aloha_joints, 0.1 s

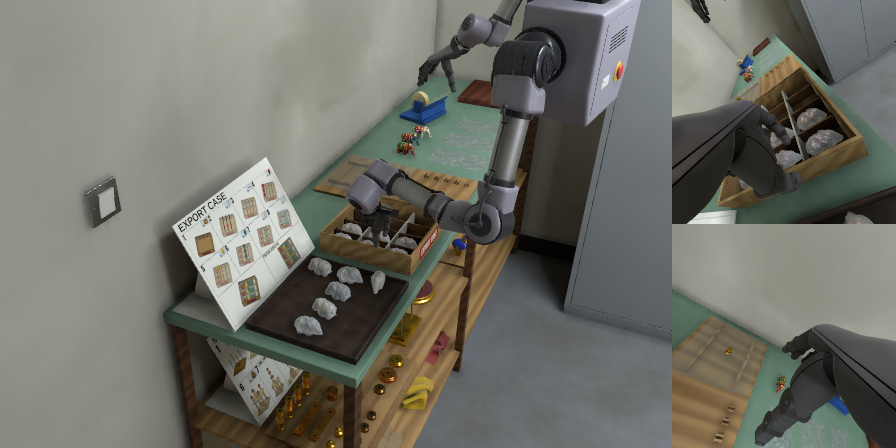R joints -47 140 122 8 -27 133, 507 -298 345, 0 0 -100, 100 0 0, 96, tips 15 -12 123, 26 105 124, 5 106 125, -16 106 122, -40 102 103. L joints -7 18 107 55 -83 -68, 365 244 96, 2 -5 -100, -27 96 -5, 25, tips 15 -19 124, 23 -73 125, 5 -43 72, -11 -41 63, -27 -37 58. Torso joints 670. Base. Camera -467 1587 1081, 51 -69 -51, -81 -59 0
[-0.129, 0.307, 1.871, 0.954, -1.457, -1.190, 0.26, 0.015, -0.019, 0.124, 0.023, -0.073, 0.125, 0.005, -0.043, 0.072, -0.011, -0.041, 0.063, -0.027, -0.037, 0.058, -0.827, 2.442, 2.123, 0.134, -0.479, 2.326, 1.00, 0.015, -0.012, 0.123, 0.026, 0.105, 0.124, 0.005, 0.106, 0.125, -0.016, 0.106, 0.122, -0.040, 0.102, 0.103, 0.670, 0.000, 0.000, 0.000]

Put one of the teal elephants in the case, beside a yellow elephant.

[-0.086, 0.498, 1.741, 1.183, -1.385, -1.267, 0.26, 0.015, -0.018, 0.124, 0.023, -0.074, 0.125, 0.005, -0.043, 0.074, -0.012, -0.041, 0.066, -0.027, -0.038, 0.059, -0.827, 2.444, 2.123, 0.136, -0.481, 2.325, 1.00, 0.015, -0.012, 0.123, 0.026, 0.105, 0.124, 0.005, 0.106, 0.125, -0.016, 0.106, 0.122, -0.040, 0.102, 0.103, 0.670, 0.000, 0.000, 0.000]
